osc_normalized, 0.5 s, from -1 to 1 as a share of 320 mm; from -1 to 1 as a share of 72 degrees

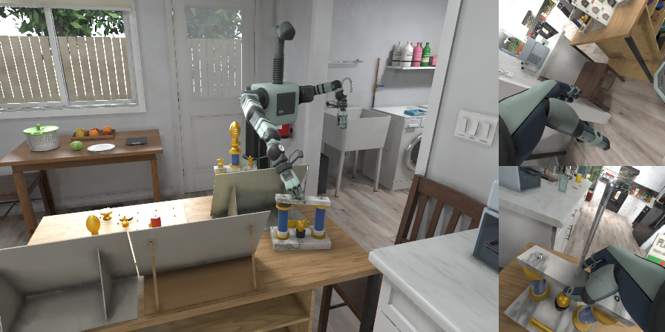R 704 -458 979, 26 39 -88, 82 -57 -1, 24, tips 13 14 105, 12 64 105, 5 38 53, -8 36 47. L 216 401 1048, 1 1 -100, -77 64 0, 81, tips 13 10 103, 18 -89 104, 3 -90 105, -11 -90 102. Base. Camera 1448 -1294 1507, -74 58 -34, 61 79 1

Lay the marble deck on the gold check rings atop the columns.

[0.002, -0.001, -0.002, 0.000, 0.000, 0.000, 0.17, 0.002, -0.029, -0.003, -0.001, 0.027, 0.001, 0.000, -0.003, 0.010, 0.000, -0.003, 0.006, 0.002, -0.001, 0.000, 0.000, 0.000, 0.000, -1.00, 0.000, 0.000, 0.000, 0.000, 0.000, 0.000, 0.000, 0.000, 0.000, 0.000, 0.000, 0.000, 0.000, 0.000, 0.000]
